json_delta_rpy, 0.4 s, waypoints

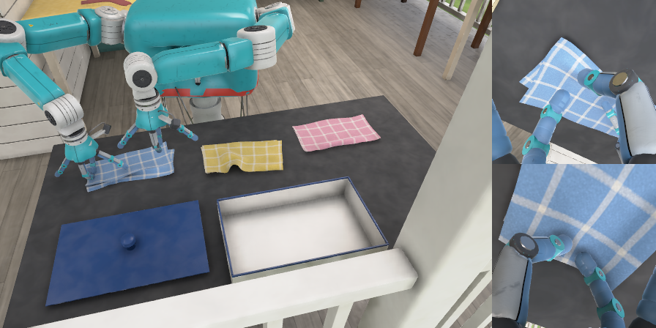R 492 -258 13, 0 1 -100, 99 14 1, 9, tips 0 -12 122, 97 0 108, 0 10 122, -94 0 111. L 492 -44 119, 1 0 -100, 99 16 1, 14, tips 0 13 123, 96 0 108, 0 -14 123, -96 0 108. Base. Camera 1199 228 719, -73 -5 -69, -4 100 -3

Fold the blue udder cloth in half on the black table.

{"right": {"position": {"x": -14.2, "y": 1.5, "z": -1.2}, "rotation": {"roll": 0.0, "pitch": 0.1, "yaw": 0.0}, "grip": 0.16, "thumb": {"thumb_x": 0.0, "thumb_y": -4.7, "thumb_z": 2.2}, "index": {"index_x": -0.2, "index_y": 0.0, "index_z": 0.4}, "middle": {"middle_x": 0.0, "middle_y": 5.8, "middle_z": 2.6}, "ring": {"ring_x": -2.7, "ring_y": 0.0, "ring_z": -2.1}}, "left": {"position": {"x": 0.0, "y": -0.1, "z": -0.1}, "rotation": {"roll": -0.4, "pitch": 0.5, "yaw": -0.3}, "thumb": {"thumb_x": 0.0, "thumb_y": 0.1, "thumb_z": 0.0}, "index": {"index_x": 0.3, "index_y": 0.0, "index_z": -0.3}, "middle": {"middle_x": 0.0, "middle_y": 0.1, "middle_z": 0.4}, "ring": {"ring_x": -0.4, "ring_y": 0.0, "ring_z": -0.4}}, "base": {"forward": -0.6, "left": 0.0, "turn_left": 0.0}}
